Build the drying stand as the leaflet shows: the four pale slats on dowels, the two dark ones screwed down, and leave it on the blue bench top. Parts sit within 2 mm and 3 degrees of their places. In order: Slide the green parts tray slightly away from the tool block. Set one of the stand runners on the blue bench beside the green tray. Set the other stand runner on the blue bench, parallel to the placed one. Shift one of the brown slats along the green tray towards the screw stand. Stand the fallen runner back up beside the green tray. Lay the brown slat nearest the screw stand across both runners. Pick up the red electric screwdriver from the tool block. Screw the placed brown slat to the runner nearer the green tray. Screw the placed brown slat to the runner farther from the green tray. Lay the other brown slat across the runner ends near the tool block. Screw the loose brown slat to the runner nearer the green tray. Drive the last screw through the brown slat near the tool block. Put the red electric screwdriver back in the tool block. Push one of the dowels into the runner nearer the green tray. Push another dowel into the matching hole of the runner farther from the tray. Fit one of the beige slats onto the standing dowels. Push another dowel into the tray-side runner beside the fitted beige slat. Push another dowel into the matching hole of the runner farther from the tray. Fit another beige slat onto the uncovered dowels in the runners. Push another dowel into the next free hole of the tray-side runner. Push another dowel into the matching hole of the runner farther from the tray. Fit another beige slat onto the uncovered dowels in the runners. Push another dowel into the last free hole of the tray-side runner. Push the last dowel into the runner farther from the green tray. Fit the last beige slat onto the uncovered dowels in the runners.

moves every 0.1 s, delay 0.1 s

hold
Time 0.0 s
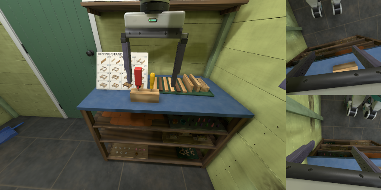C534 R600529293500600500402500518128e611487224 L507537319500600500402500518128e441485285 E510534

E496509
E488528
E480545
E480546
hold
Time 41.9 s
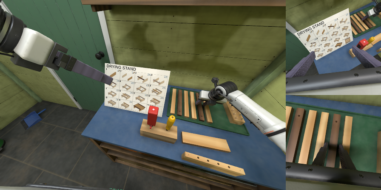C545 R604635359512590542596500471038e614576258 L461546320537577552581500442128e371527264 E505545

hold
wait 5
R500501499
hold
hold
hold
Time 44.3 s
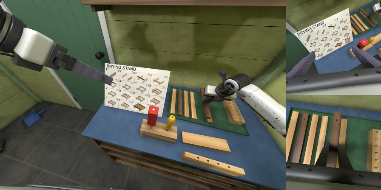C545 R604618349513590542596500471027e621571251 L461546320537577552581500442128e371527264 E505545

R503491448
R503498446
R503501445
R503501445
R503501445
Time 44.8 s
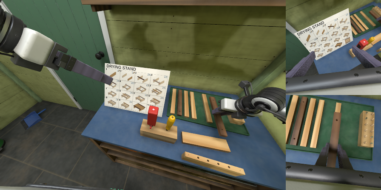C545 R606615323513589543596500472027e632562231 L461546320537577552581500442128e371527264 E505545

R502501445
R502502445
R502504447
R501510455
R501515466
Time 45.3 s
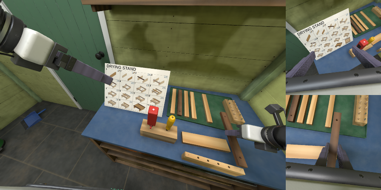C545 R607618292513590543596500471027e634519209 L461546320537577552581500442128e371527264 E505545

R501512482
hold
hold
R500500500
R501499502
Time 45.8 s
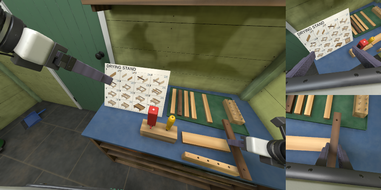C545 R607621287512590542596500471027e633517208 L461546320537577552581500442128e371527264 E505545

R505497515
R510495530
R514493541
R516492546
R515491545501500499500
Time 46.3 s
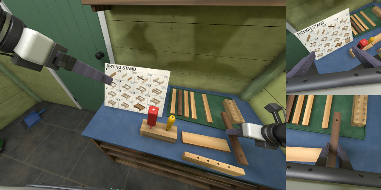C545 R613618304512590541596500472027e637531213 L461546320537577552581500442128e371527264 E505545

R513492539
R508495523
R503498508
hold
hold
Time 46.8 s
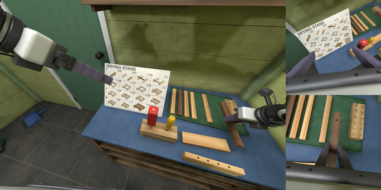C545 R616616315513590542596500472027e637545218 L461546320537577552581500442128e371527264 E505545

R502492505
R504486513
R508496527
R513511540e489542531
R514520545500500500500
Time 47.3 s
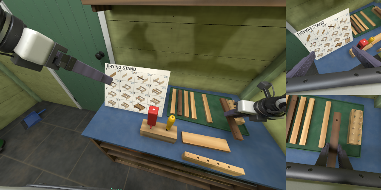C545 R620615326512590542596500472027e634557226 L461546320537577552581500442128e371527264 E505545

R513521545
R513522543
R513523542
R511526534501501500500
R507527523
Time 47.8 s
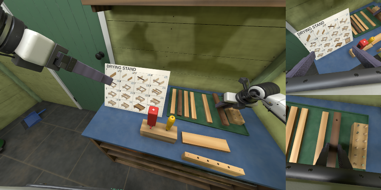C545 R627628348512590541596501471027e624571245 L461547320537577552581500442128e371527264 E505545

R504517511
R502506503
hold
hold
R501506501
